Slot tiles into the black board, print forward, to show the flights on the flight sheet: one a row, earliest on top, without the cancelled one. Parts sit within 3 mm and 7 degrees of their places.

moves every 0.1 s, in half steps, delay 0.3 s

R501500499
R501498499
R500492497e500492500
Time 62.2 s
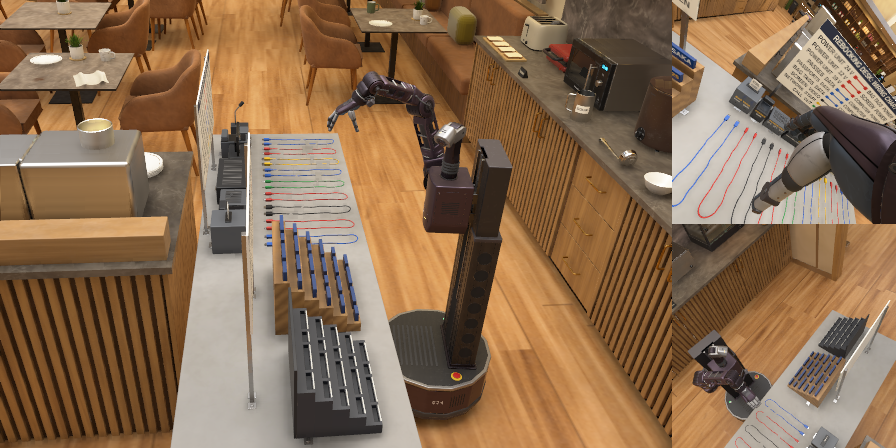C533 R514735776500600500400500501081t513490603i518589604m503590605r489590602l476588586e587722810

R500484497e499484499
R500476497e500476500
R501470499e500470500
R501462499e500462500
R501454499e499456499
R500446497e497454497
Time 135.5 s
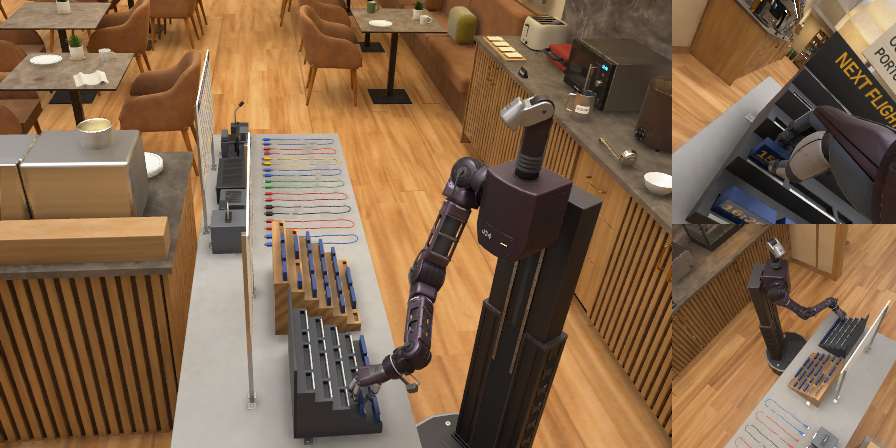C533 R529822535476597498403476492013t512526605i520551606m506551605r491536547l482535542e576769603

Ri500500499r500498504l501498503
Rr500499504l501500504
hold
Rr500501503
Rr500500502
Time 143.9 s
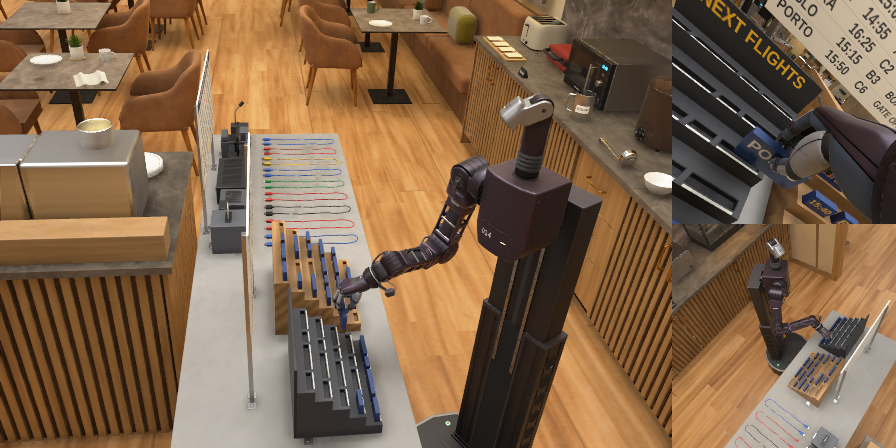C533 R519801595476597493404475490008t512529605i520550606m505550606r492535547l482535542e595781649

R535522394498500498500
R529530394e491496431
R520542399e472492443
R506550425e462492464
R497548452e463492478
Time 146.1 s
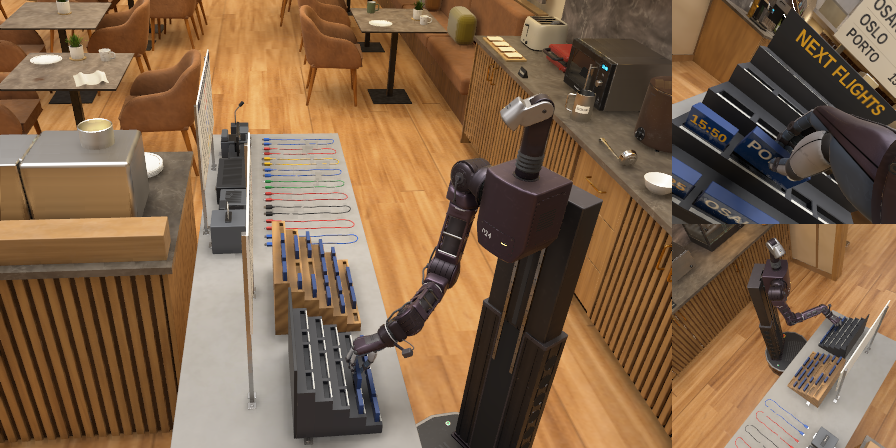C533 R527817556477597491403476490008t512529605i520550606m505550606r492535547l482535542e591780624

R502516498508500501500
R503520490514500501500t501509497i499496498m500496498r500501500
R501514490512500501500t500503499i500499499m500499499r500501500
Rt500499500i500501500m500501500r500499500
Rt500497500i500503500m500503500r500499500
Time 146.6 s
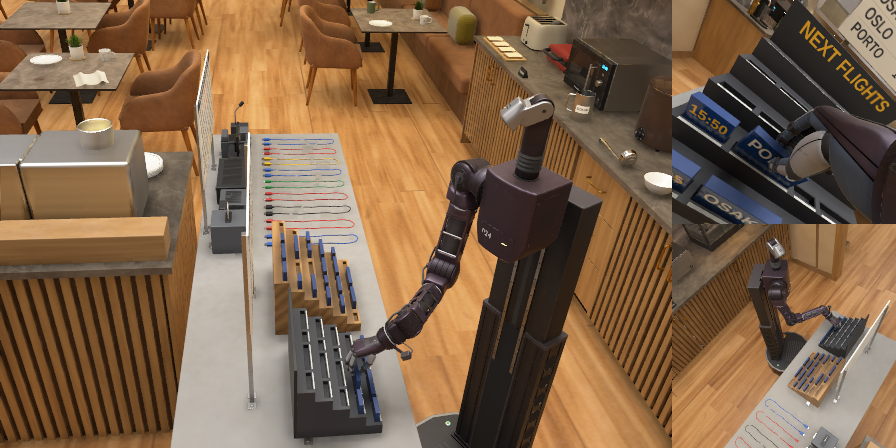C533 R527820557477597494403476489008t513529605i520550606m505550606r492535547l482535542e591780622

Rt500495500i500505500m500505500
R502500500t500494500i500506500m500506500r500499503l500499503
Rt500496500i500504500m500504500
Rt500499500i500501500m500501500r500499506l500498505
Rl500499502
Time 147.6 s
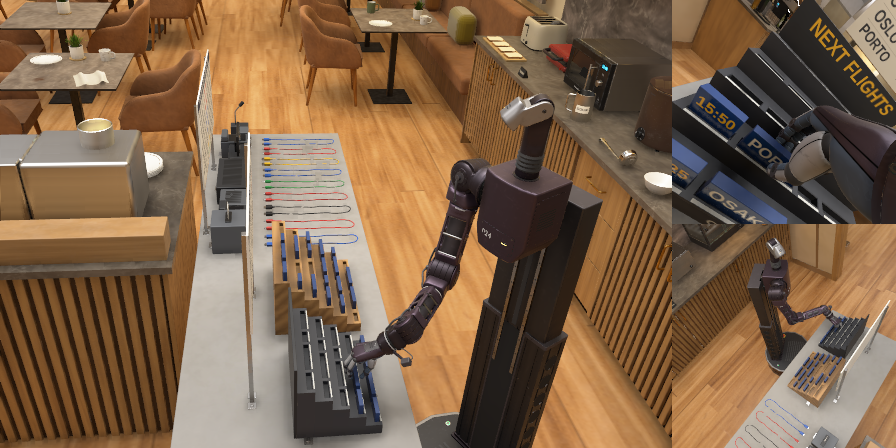C533 R527822556477597498403477488020t512523605i520556605m506556605r492534555l482533548e591780621

R502488500
R502468500
R505450508l500500501
R510444519
R507448548
R496460579e501508570
R483472604e494506591
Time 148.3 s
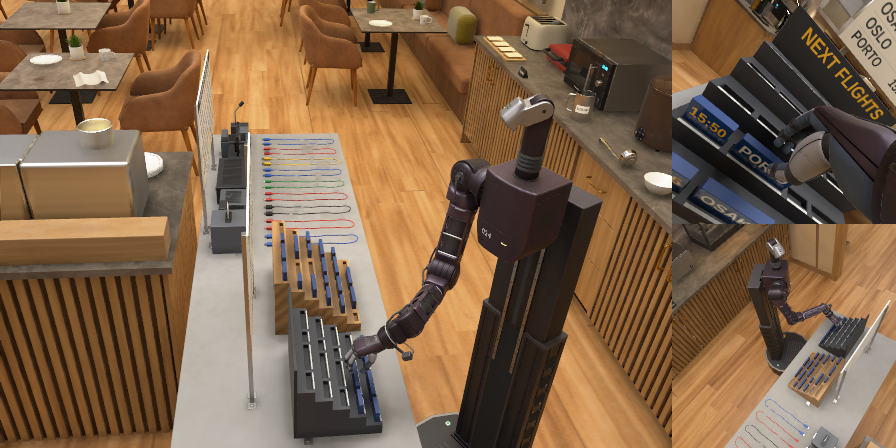C533 R528814558477597498403477488020t512523605i520556605m506556605r492534556l482533550e592780623

R470478614e488500600
R462480615e490494596
R460478613500500502500e505492582
R460478613e507490582
R462480613e499482587
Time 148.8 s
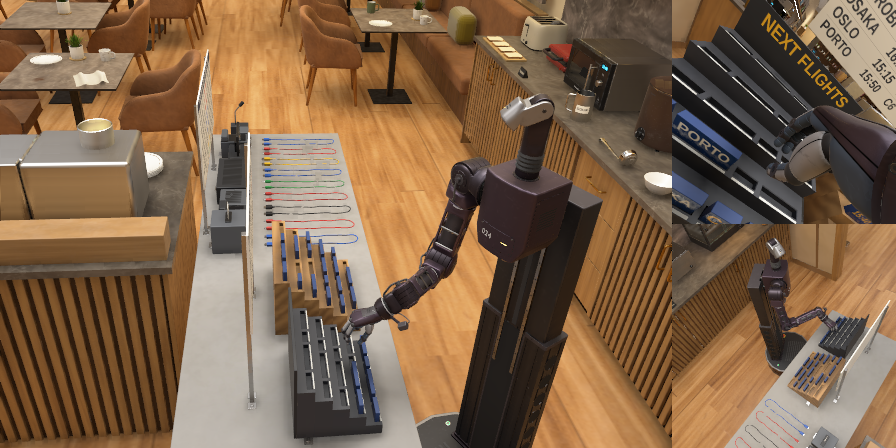C533 R523807581477597498403477488020t512523605i520556605m506556605r492534556l482533550e591781643

R460480613500500502500
R460480613
R460480613500502502500
R462480613500502502500
R462478613
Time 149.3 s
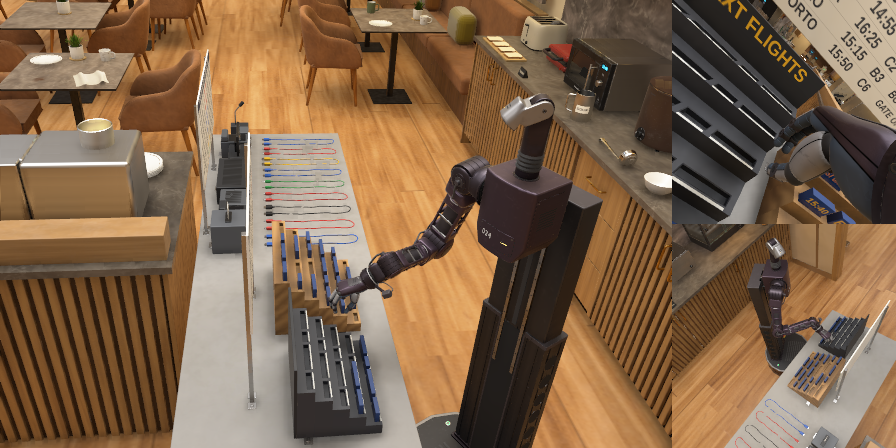C533 R513802608476597497404475488020t512523605i520556605m506556605r492534556l482533550e590776664

R460478613500500502500e489440590
R460478613e491434585
R460480613500500502500e492432577
R460480613
R460478613500500502500
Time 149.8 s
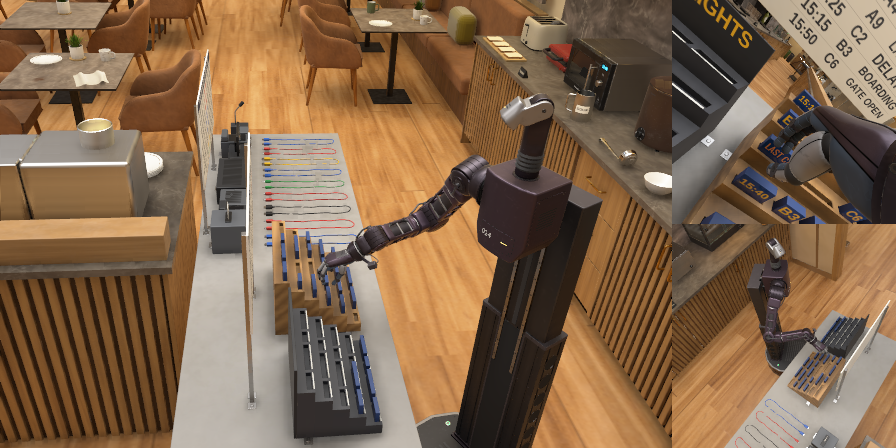C533 R503797636474597497404474488020t512523605i520556605m506556605r492534556l482533550e588763685

R460478613
R460478613500500502500
R462492613
R468516612
R480540593
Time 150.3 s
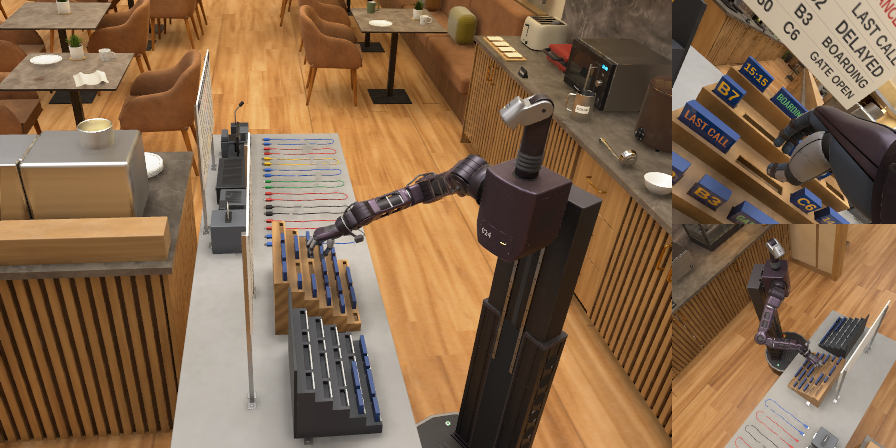C533 R494792663473596496404473488020t512523605i520556605m506556605r492534556l482533550e587747699

R489550564
R495552533
R499544510
R502532500
R502516496
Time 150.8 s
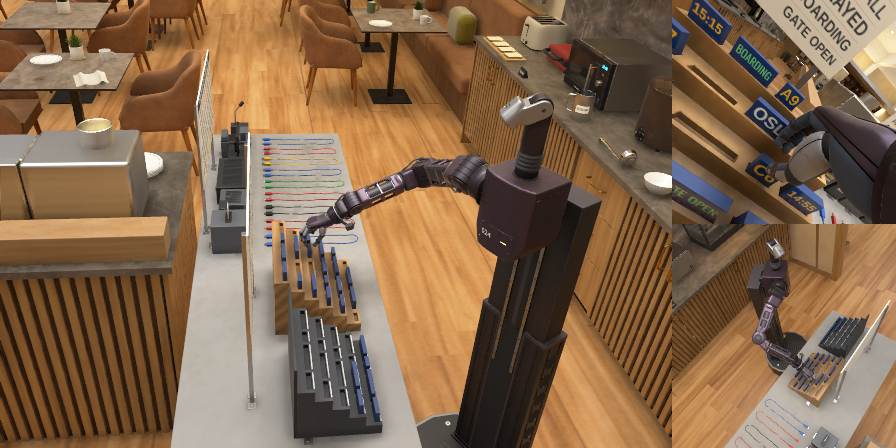C533 R489800683473596496404473488020t512523605i520556605m506556605r492534556l482533550e583739703

hold
hold
R502500498500502500500
hold
hold
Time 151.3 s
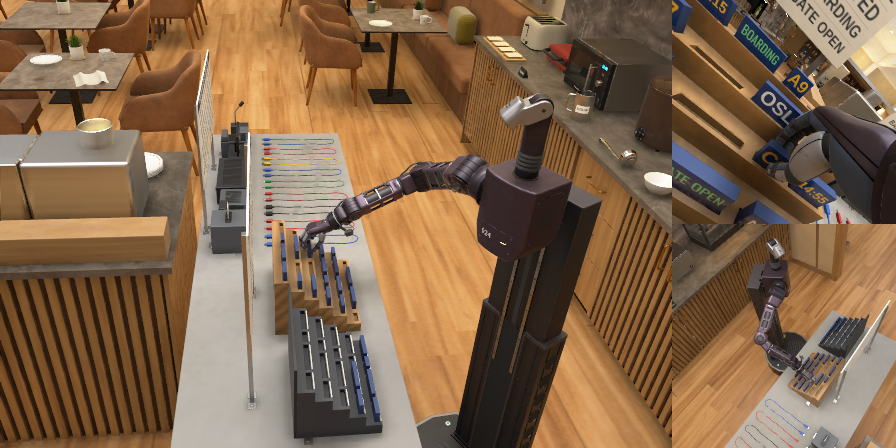C533 R489804683473596497405473488020t512523605i520556605m506556605r492534556l482533550e582741701

hold
hold
R502498496
hold
R502498496
R500498496
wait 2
Rt500507500i500495500m500495500
hold
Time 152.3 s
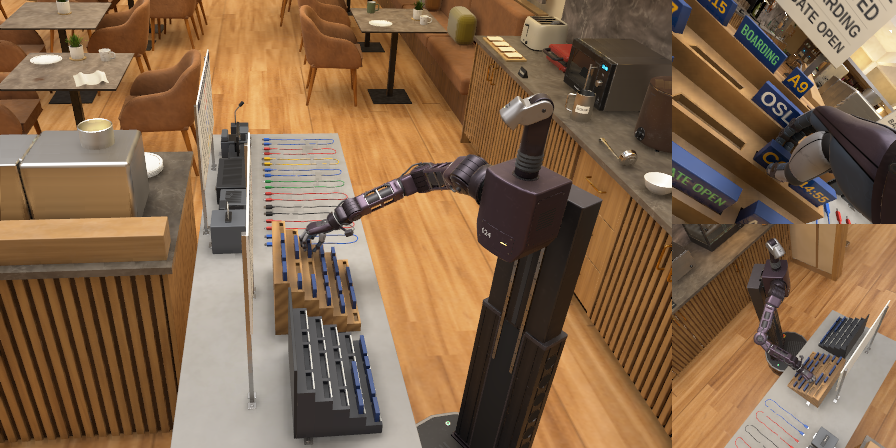C533 R489804683473596497404473489020t512523605i520556605m506556605r492534556l482533550e583742701

Rt500507500i500494500m500494500
Rt500507500i500494500m500494500
Rt500504499i500499500m500499500
Rt501508497i499497499m499497498r499500499l500500499
Rt501513495i499496498m499496497r500500497l501500498
Rt501512496i499495498
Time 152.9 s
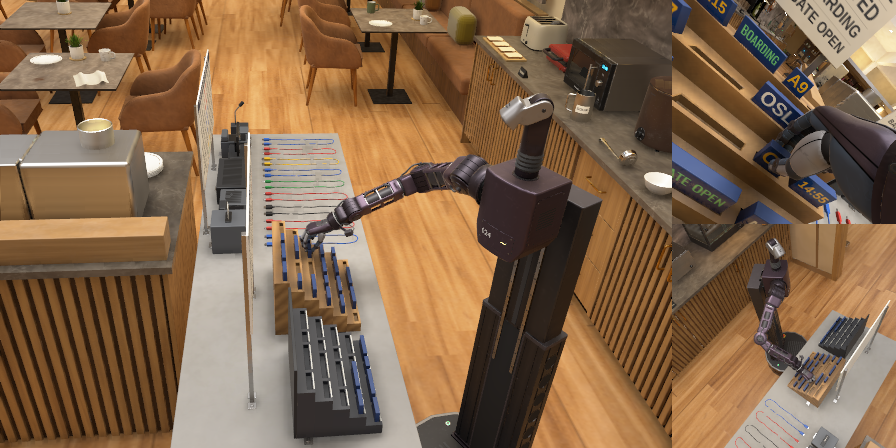C533 R489804683473596497404473489010t512528606i521550606m506550606r492534556l482533550e583742701

R502496498i499494498m500494498l501500498
R500480498r500500498l500500498
R502464496r500500498
R515446490
R534442478r500500498l500500498e534478521
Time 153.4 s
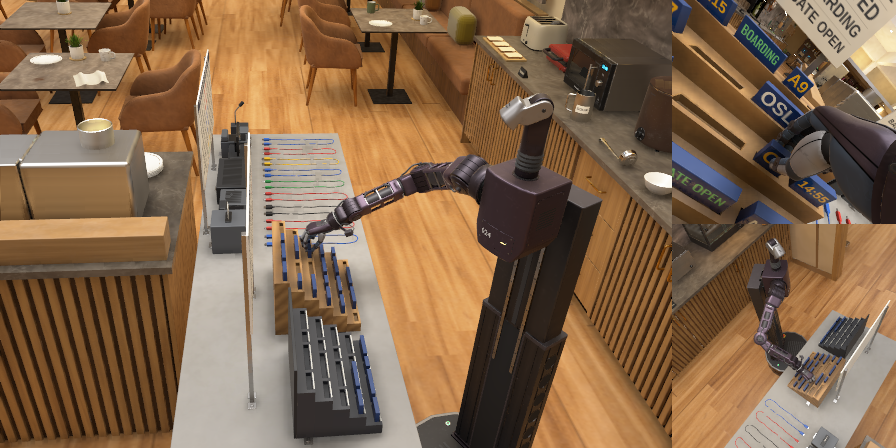C533 R489804683473596497404473489008t512529605i520550606m505550606r492534553l483533548e583742701

R549450449
R556466418
R549488396498500500500r499501498l500501498
R541506389496500498500
R534518388
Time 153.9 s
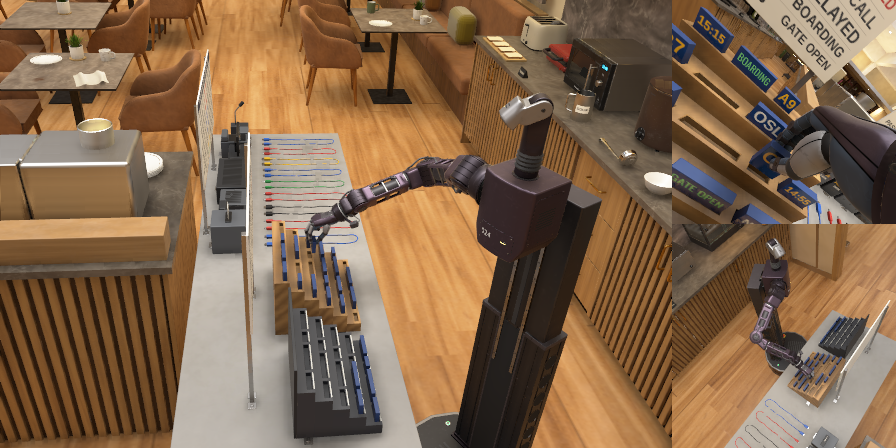C533 R495793677473596497404473489008t512529605i520550606m506550606r492533550l482533545e591741703

R533520390496498496500
R535520390494498497500r500501499l500501499e503558451
R535520392e503556447
R537520390494500499500e504558439
R537518390494500499500
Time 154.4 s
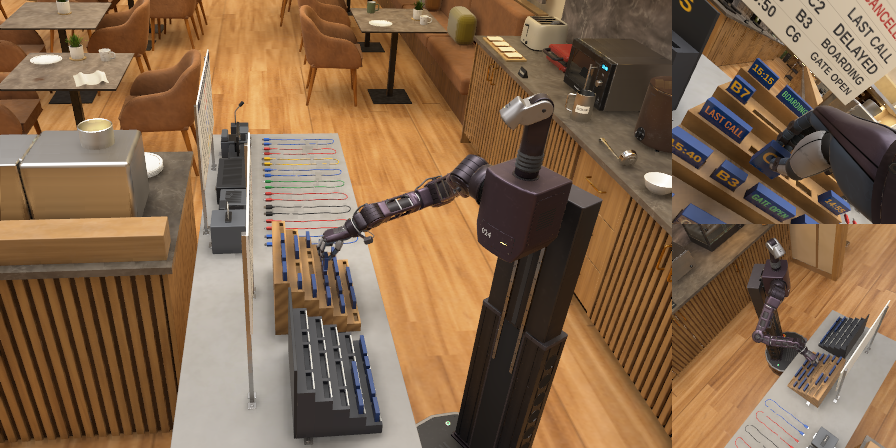C533 R505795652474596494404474490008t512529605i520550605m506550606r491534548l482534543e595757693

R537518390494500497500
R535520392494498497500
R535520392494498497500
R535520392
R535518392496500498500
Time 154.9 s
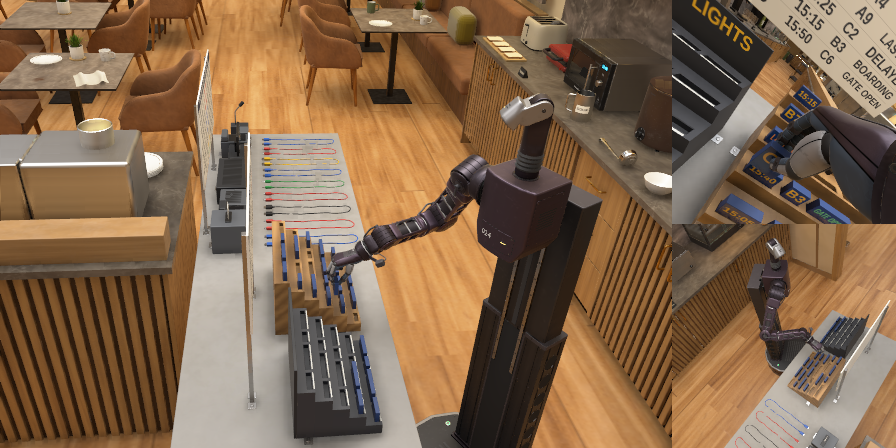C533 R513799626476596490404475491008t512529605i520550605m506550606r491535547l482535543e597771676

R535518392494500499500
R537520392494500497500e512524420
R535522392494498497500e492516439
R527532395e471508451
R518544402498500500500e461506454
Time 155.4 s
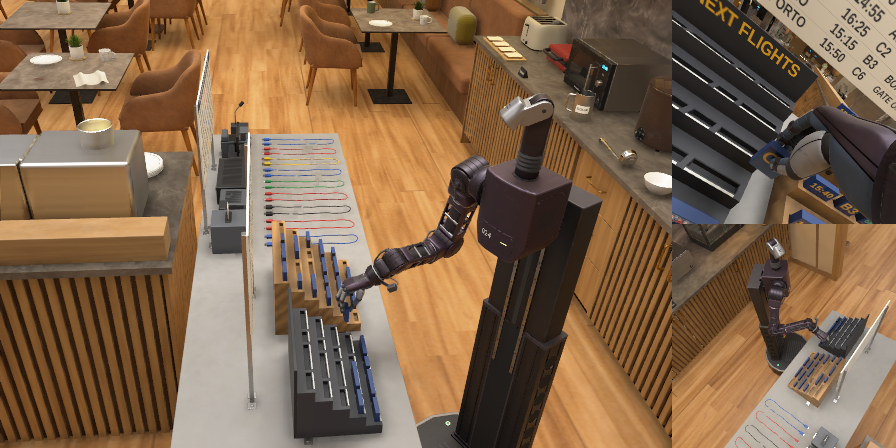C533 R521804600477596485403476492008t512529605i520550605m506550606r491535547l482535543e600780655

R506550423e460502464
R499548450e465498477
R495530476e477496492
hold
hold
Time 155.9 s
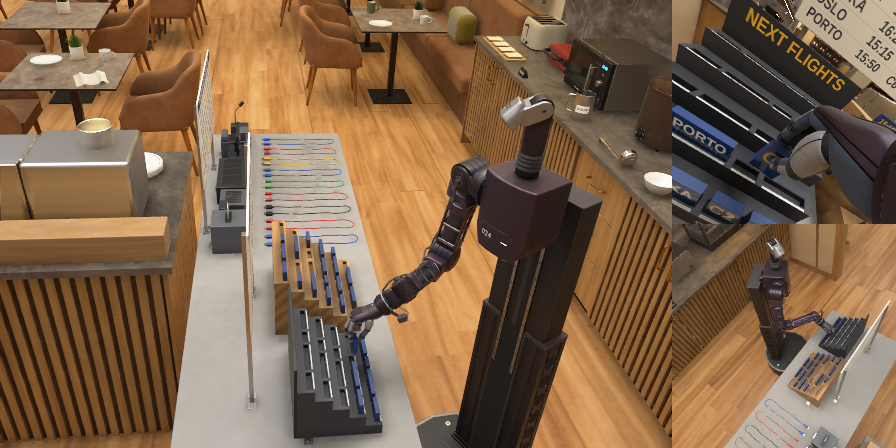C533 R526813578478596483403476492008t512529605i520550605m506550606r491535547l482535543e593781645

hold
R504500498
hold
R500504498
R496508500502502500500
R494510501
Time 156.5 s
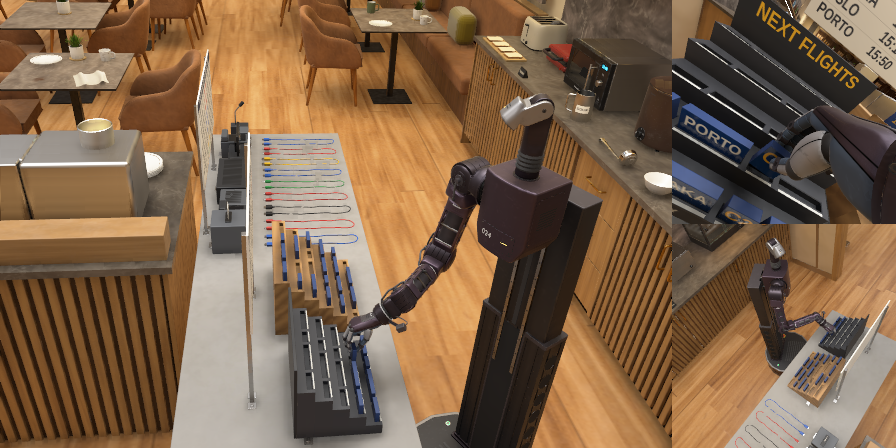C533 R525816576478596483403477492008t512529605i520550605m506550606r491535547l482535543e592781645

R498510502
R500510504
R501512506
R500514498508500501500
R503518486524500503500e477500474
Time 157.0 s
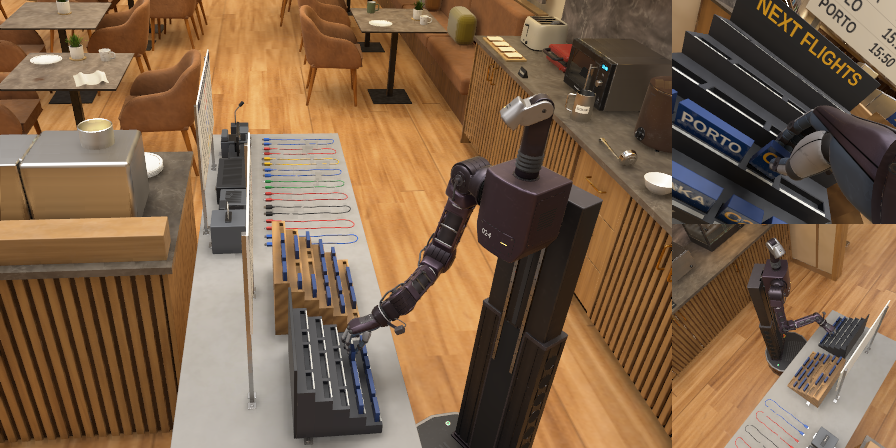C533 R525818577478596484403477493008t512529605i520550605m506550606r491535547l482535543e592781645

R502516482528500503500t501506498i499497499m500497498e467498471
R501508488521500504500t499500500i500499500m500500501e474496483
Rt500498500i500502500m500502500
R502500500t500496500i500505500m500505500
Rt500494499i500507499m500507499r500500501l500500501
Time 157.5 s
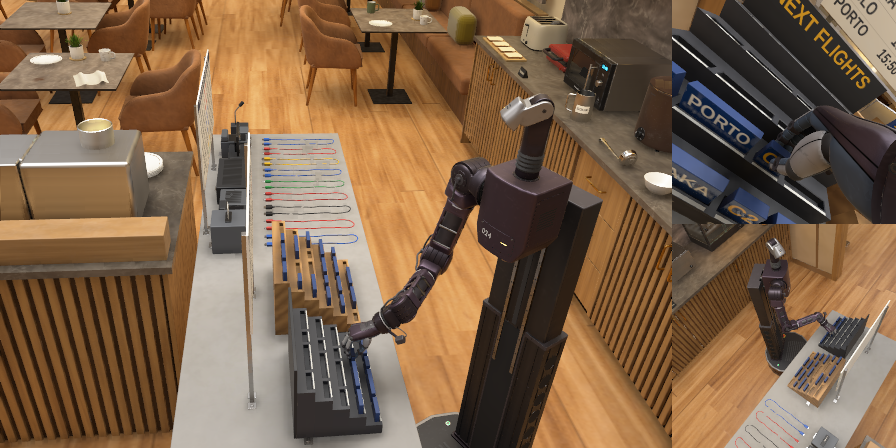C533 R524822576476597498403476490009t512528605i520550606m506550606r491535547l482535543e587780641

Ri500505500m500504500r500500503l501498502
Rt500497500i500502500r500499503l500498504
Rt501500500r500499506l500499503
Ri500499500r500499504l500500502
Rr500500504l500501503
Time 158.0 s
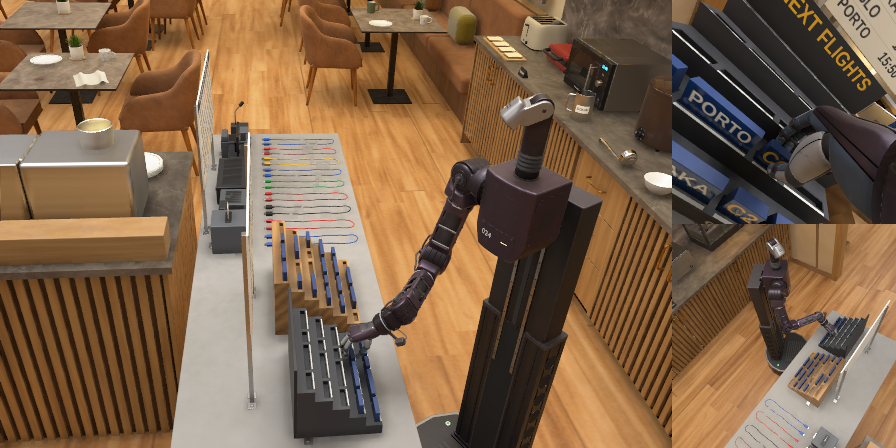C533 R524822576476597498404476489022t512522604i520557605m506556606r492535550l482533545e587780641

Rr500500502
Rl500500501
Rl500500501
hold
hold
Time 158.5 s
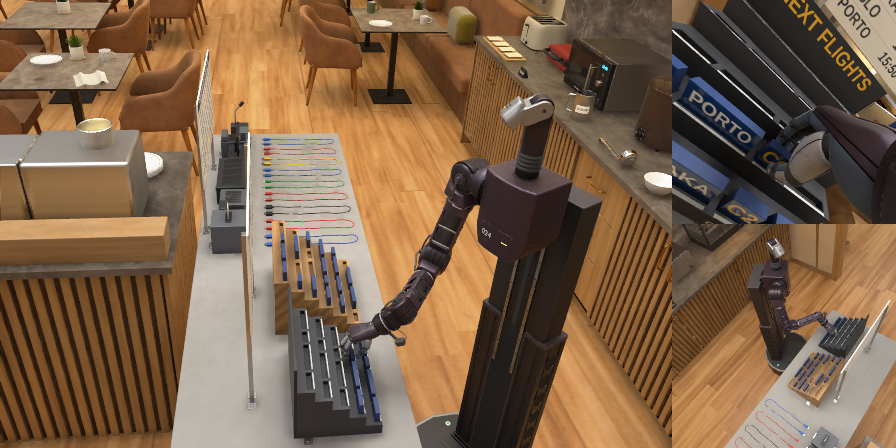C533 R524822576476597498404476489021t513523605i520556605m506556606r492534555l482533550e587780641

Rl501499501
R502500500
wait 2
R502500498
hold
R502496498
R502478498
R502458502
R507446513
R513446531e525504524
R507458564e543504542
R496470595e543498566
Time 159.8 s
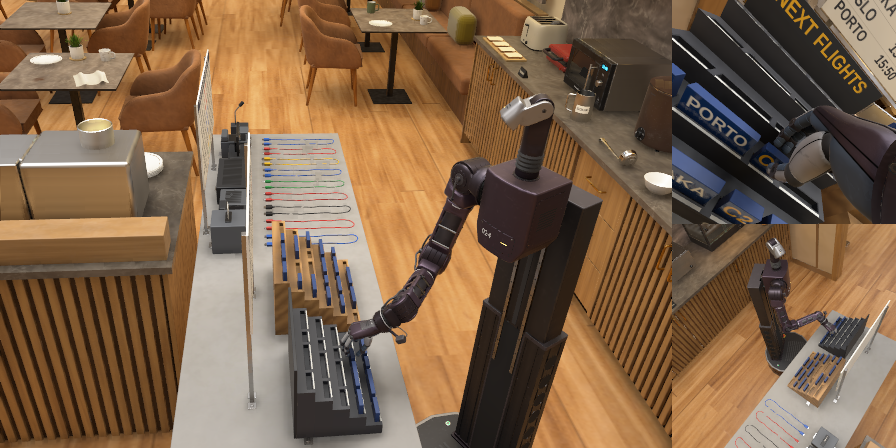C533 R525817576476597498404476489021t513523605i520556605m506556606r492534555l482533550e587780642

R482480613e521486588
R472482616500500502500
R466484614
R464484612500500502500
R464482612500500502500
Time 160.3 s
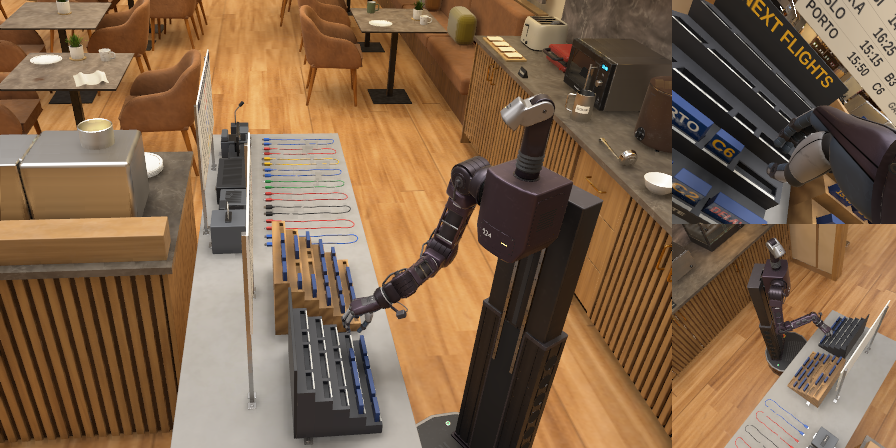C533 R524809595476597498404476489020t513523605i520556605m506556606r492534555l482533550e594778658

R466482612e490442598
R466482614500500502500e492434595
R466484614500500502500e495430589
R464484614500500502500e498430581
R464484614500500502500e500428572
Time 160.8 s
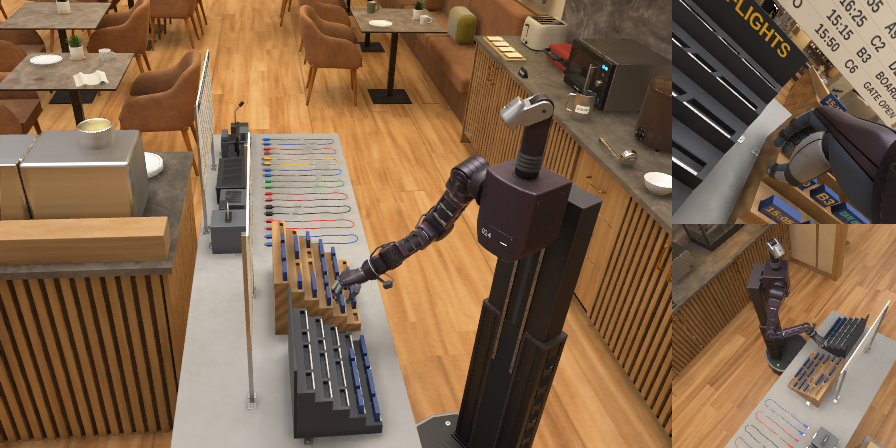C533 R515805623475597497404475489020t513523605i520556605m506556606r492534555l482533550e592766682

R466482612500500504500e501428564
R466486612
R470506612500500502500
R473528607
R484548580
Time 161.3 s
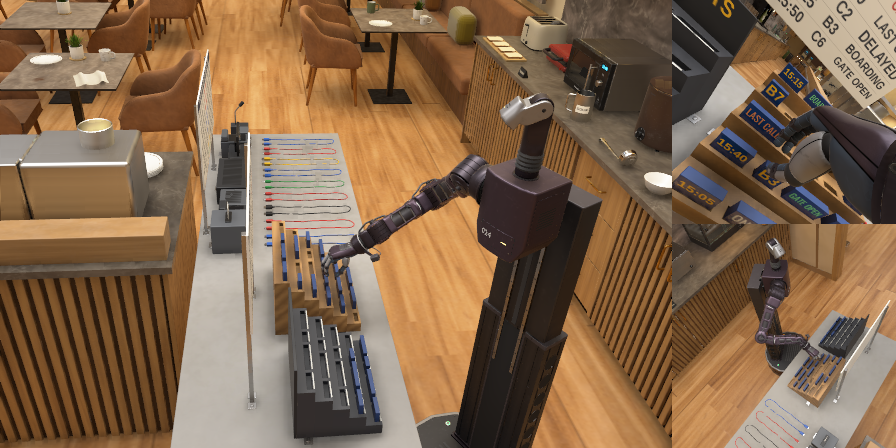C533 R507801650473596497404473489020t513523605i520556605m506556606r492534555l482533550e592749698

R491552547
R498550516
R500540502
R502524498
hold
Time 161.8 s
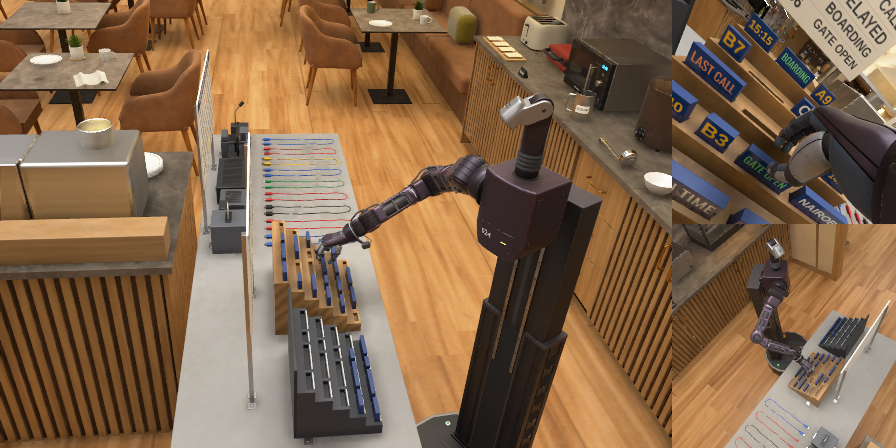C533 R502809670473596496405472488020t513523605i520556605m506556606r492534555l482533550e592747700

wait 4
R500498496
hold
hold
Rt500505500i500495500m500494500
hold
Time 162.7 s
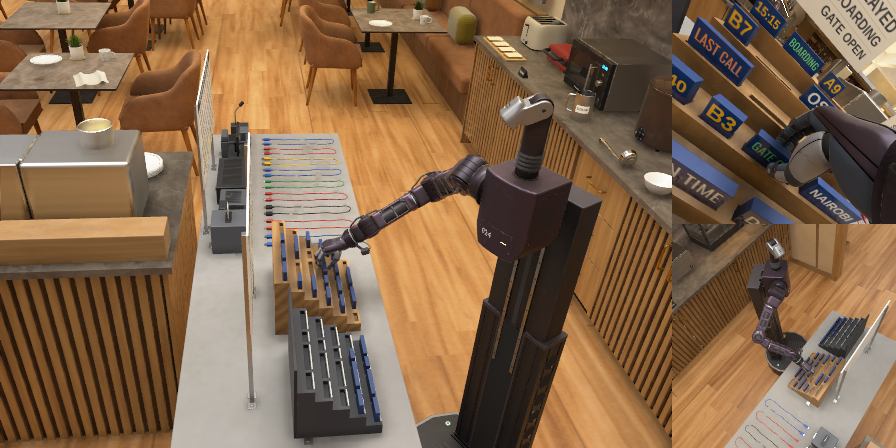C533 R502813670473596497405472489020t513523605i520556605m506556606r492534555l482533550e592749699

Rt500505500i500495500m500494499
Rt500505500i500494500m499494499
Rt499500500m499494500
Rt500501500i500497500m500499500
Rt500507498i499498499m500498499
Rt501513496i499497498m500497497r500500498l500500498
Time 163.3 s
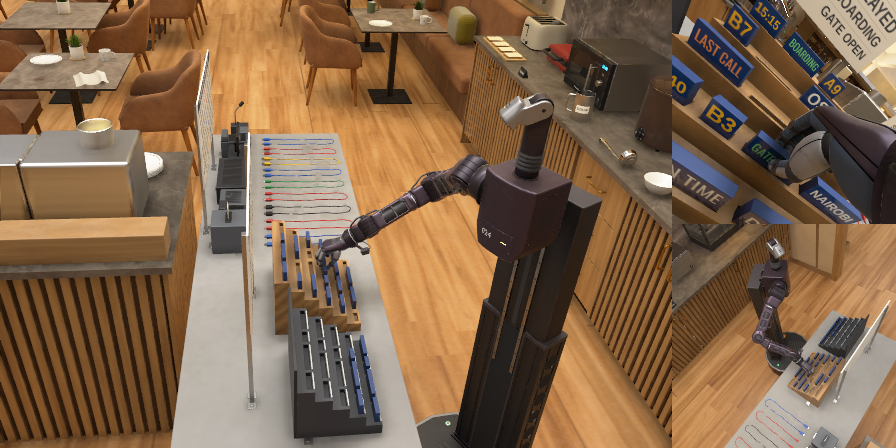C533 R502813670472596497405472489010t513527605i520550606m505550606r492534555l482533550e592749699

R500492498t501512496
R500474498i499495498m500495497r500500497l501500498
R508454495t501510497i499494498l501500498
R525440489m499494498r500500498
R539442466
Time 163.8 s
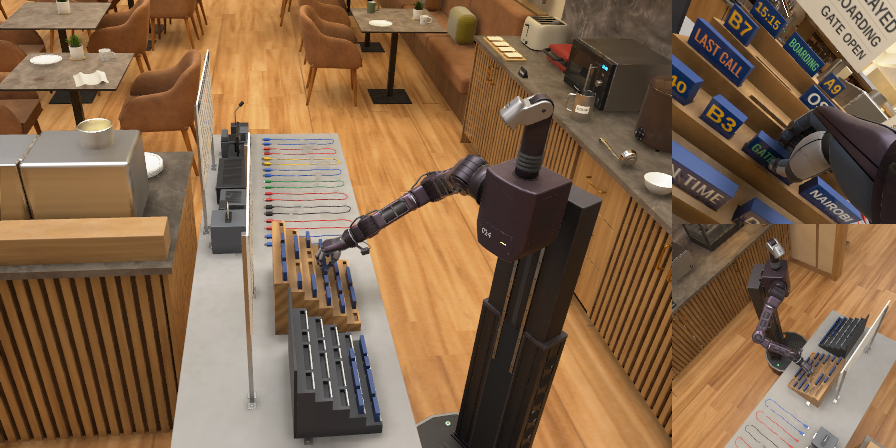C533 R502812670473596497405472489008t513529604i520549605m505550605r492534554l482533548e592748700

R549452430r500500498l500500498e528502503
R546472401e518530484
R539494389498500498500
R528510386496500496500m500495498r500500498l500501498
R526516389496500496500
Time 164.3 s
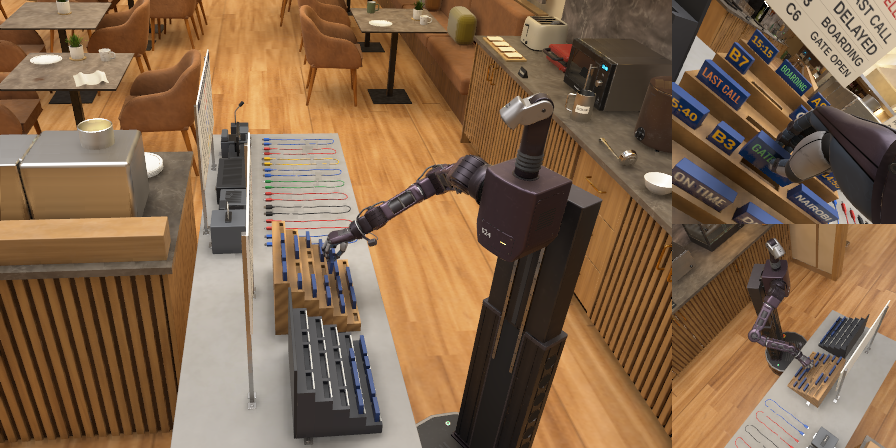C533 R509800662472596497405472489008t513528604i520549605m505549605r492534551l483533546e598746701

R526516389496500496500
R528516388494498497500
R526516389494498497500r500501499l500501499e493558432
R527516391e494556428
R527516391496500496500e498554422
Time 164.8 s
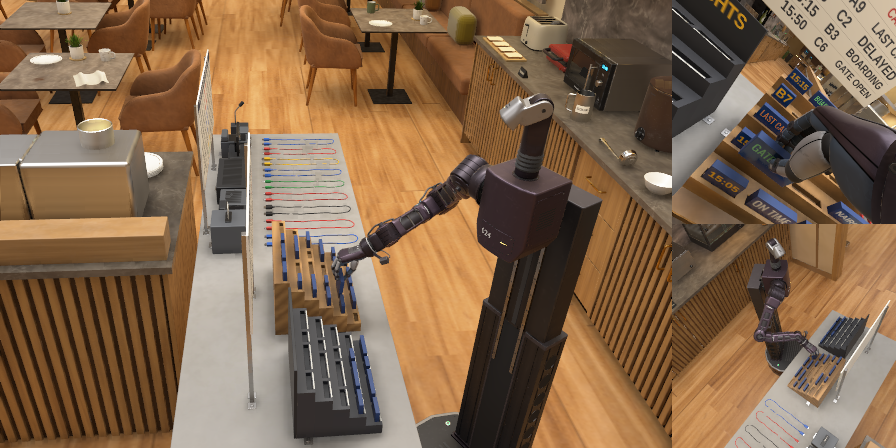C533 R517802636475597494404474490008t513528605i520549605m505549605r492533549l482534544e597762688

R527518391496500496500e503550415
R523522391496500496500r499501499e503544411
R517532394e502540409
R506542407e500530420
R499546434
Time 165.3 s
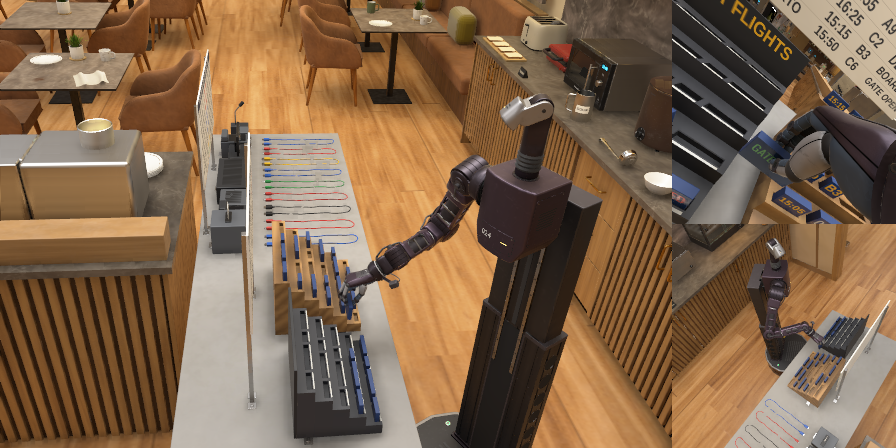C533 R523807610477597490403476491008t513528605i520549605m505549605r492534548l482535543e597775668

R496538462
hold
R500506496
hold
hold
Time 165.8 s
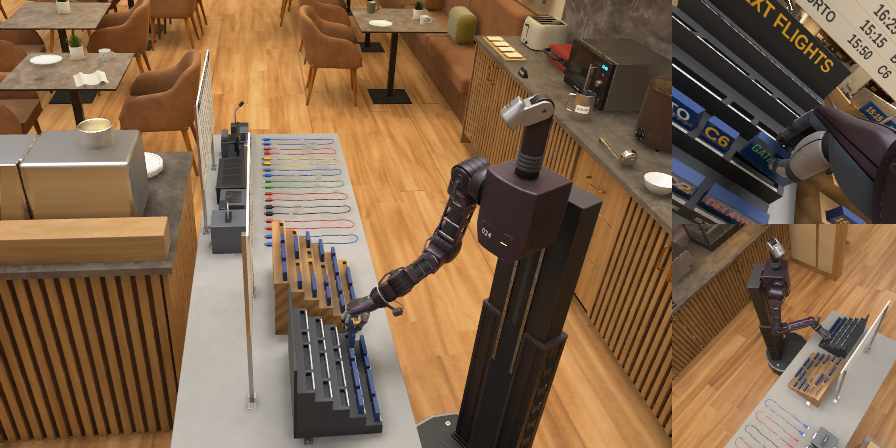C533 R524816594478597490403477491008t513528605i520549605m505549605r491535547l482535543e597779655

R496504498500498498500
R494508499
R494512501502498498500
R498512502
R500512504
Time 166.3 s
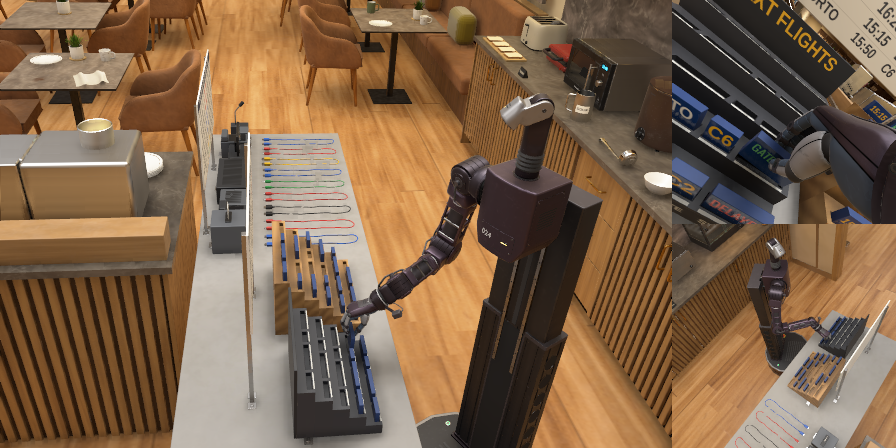C533 R523817594478597489403477490008t513528605i520549605m505549605r491535547l482535543e596779655

R500512502
R502516496508500501500
R501518490516500502500t500508498i499496499m500496498r500501500
R501514490516500502500t500503500i500499500m500499500
Rt500499500i500501500m500501500r500499500
